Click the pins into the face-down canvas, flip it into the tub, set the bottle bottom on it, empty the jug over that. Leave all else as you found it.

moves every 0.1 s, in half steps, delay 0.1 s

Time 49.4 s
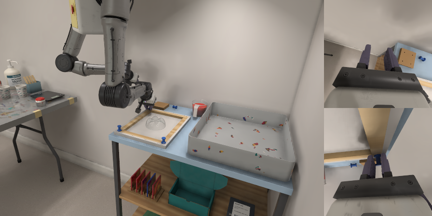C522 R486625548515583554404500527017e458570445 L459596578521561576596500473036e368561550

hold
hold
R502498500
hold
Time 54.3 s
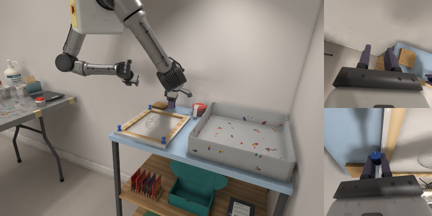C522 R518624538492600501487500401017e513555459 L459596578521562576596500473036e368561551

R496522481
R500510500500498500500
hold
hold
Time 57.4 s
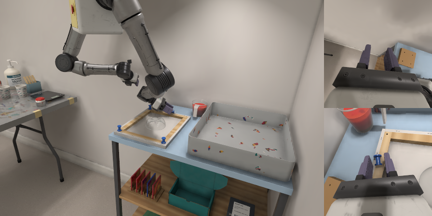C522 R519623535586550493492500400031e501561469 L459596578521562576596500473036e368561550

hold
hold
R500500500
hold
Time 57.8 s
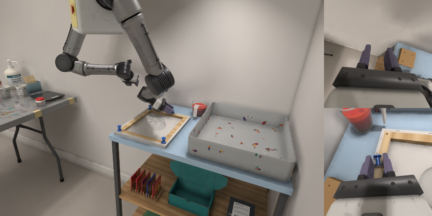C522 R520624535586550493492500400021e501561469 L459596578521562576596500473036e368561550

hold
hold
hold
R500484500
R502468500504502501500
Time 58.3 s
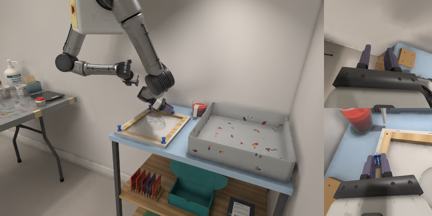C522 R520624535586550493492500400017e501561469 L459596578521562576596500473036e368561550

R508458498525506509500
R511458495547512518500
R516464490563520527500
R520470489573524533500
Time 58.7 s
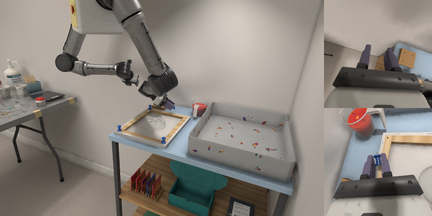C522 R521616534583556498487517402017e505560462 L459596578521562576596500473036e368561551

R526476488574528538500
R529482483571532541500
R531488483568536546500
R531492483564536549500e502482430
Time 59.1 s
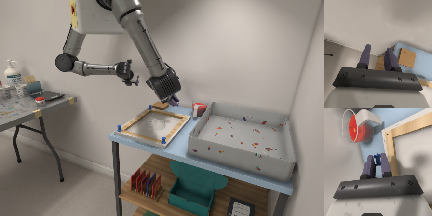C522 R526611532566573518458556428017e506558445 L459596578521562576596500473036e368561551

R533496482560538554500
R534500480554540557500
R532506480549542563500
R530510481544544566500
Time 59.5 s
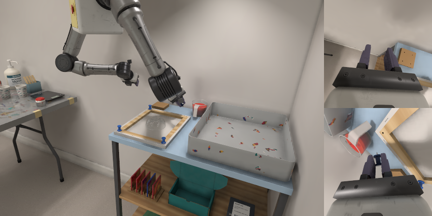C522 R534610527540583539417551478017e506554429 L459596578521562576596500473036e368561551

R529514483538544567500
R525518484531540565500
R518522488521528547500
R509520494510514524500
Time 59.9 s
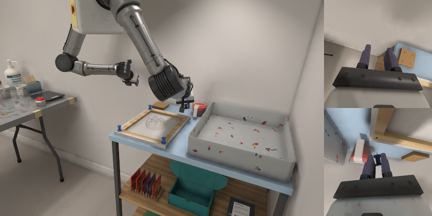C522 R539613524517584552401512511017e508551425 L459596578521562576596500473036e368561550

R502514500504504509500
R500508500501502504500
hold
hold
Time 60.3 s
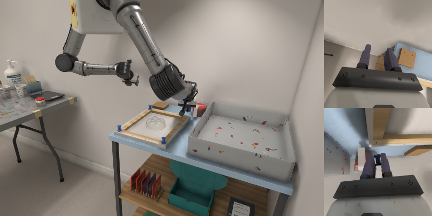C522 R540616523510583555402500518017e508551425 L459596578521562576596500473036e368561550

R498500500
hold
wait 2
R500504500
R500510500
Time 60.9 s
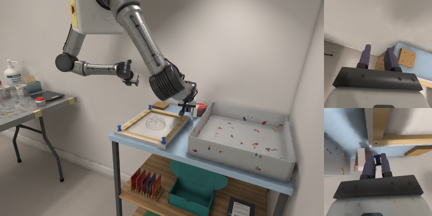C522 R540616523510583555402500519017e508551425 L459596578521562576596500473036e368561550

R498516500
R498518498
R498518498
R498516500
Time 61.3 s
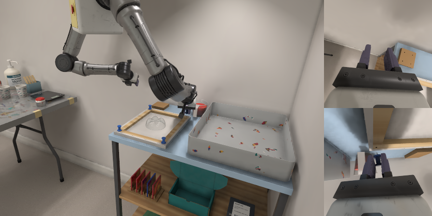C522 R540619523510583555402500519017e508552426 L459596578521562576596500473036e368561550

R498514500
R500512500
R500512498
R500512498
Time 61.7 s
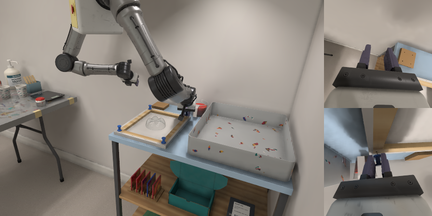C522 R540622523510583555402500519017e507553427 L459596578521562576596500473036e368561550

hold
hold
R498504498
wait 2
R498508498
R497514497
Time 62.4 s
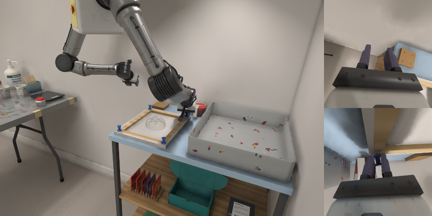C522 R540623523511583555402500519017e507553428 L459596578521562576596500473036e368561550

R495518497
R495520495
R495524495
R493524495
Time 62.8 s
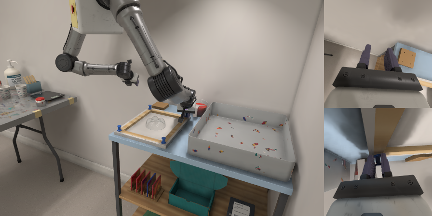C522 R540624523511582556402500519017e506553428 L459596578521561576596500473036e368561550

R492522494
R490522494
hold
hold
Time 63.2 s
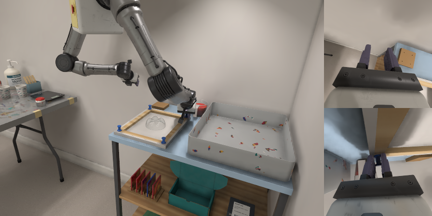C522 R540625523511582557402500519017e506553428 L460596578521561576596500473036e368561550

R493516495
R493510497
R496504499
R496502501497500503519
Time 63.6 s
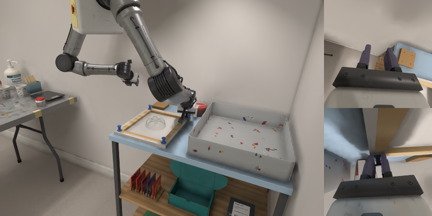C522 R540625523511583555402500519017e506553428 L459596578521561576596500473036e368561550

R498500500
hold
hold
hold
